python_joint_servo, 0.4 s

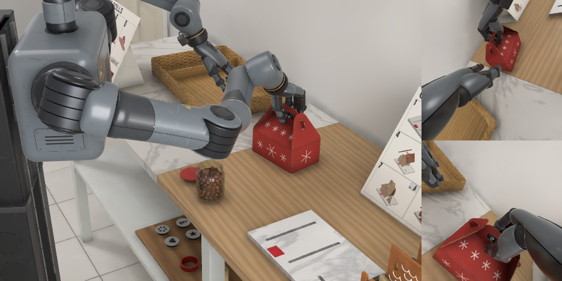R joints 72 6 -73 74 40 -55 47, 574 250 118, 6 5 -100, 74 67 8, 1, tips 17 37 123, 24 56 124, 6 54 123, -13 51 121. L joints 90 131 -109 129 -90 47 -169, 371 369 160, -20 1 -98, -98 5 21, 48, tips 71 -87 86, 34 -146 92, 6 -156 97, -22 -148 93. Torso joints 709. Base. Camera 294 -1276 902, 4 87 -48, 100 -5 -1
right.servo_j([1.249, 0.109, -1.278, 1.293, 0.701, -0.969, 0.827])
right.gripper.move(0.001)
right.move_thumb(0.017, 0.037, 0.123)
right.move_index(0.024, 0.056, 0.124)
right.move_middle(0.006, 0.054, 0.123)
right.move_ring(-0.013, 0.051, 0.121)
left.servo_j([1.572, 2.284, -1.900, 2.246, -1.571, 0.812, -2.942])
left.gripper.move(0.048)
left.move_thumb(0.071, -0.087, 0.086)
left.move_index(0.034, -0.146, 0.092)
left.move_middle(0.006, -0.156, 0.097)
left.move_ring(-0.022, -0.148, 0.093)
torso.move(0.709)
base.move(0.000, 0.000, 0.000)

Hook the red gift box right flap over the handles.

right.servo_j([1.247, 0.108, -1.280, 1.291, 0.698, -0.966, 0.828])
right.gripper.move(0.033)
right.move_thumb(0.016, 0.017, 0.123)
right.move_index(0.025, 0.072, 0.125)
right.move_middle(0.006, 0.071, 0.124)
right.move_ring(-0.015, 0.072, 0.120)
left.move_index(0.034, -0.146, 0.093)
left.move_middle(0.006, -0.157, 0.097)
